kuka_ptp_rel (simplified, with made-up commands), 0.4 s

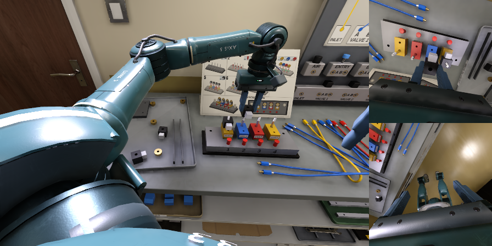R joints 126 25 -89 103 -54 98 -99, 349 -51 1206, 0 0 -100, 0 -100 0, 110. L joints 97 38 -87 78 -86 98 83, 545 224 1059, 0 0 -100, -67 74 0, 31. Torso joints 417. Base. Head 46 40. Camera 89 61 1354, 54 55 -64, 72 -70 0

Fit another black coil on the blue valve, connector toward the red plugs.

L: PTP_REL {A1 -1.17, A2 -0.14, A3 -0.65, A4 -0.72, A5 -0.77, A6 -0.97, A7 -0.18}
L: GRIP(0.0)
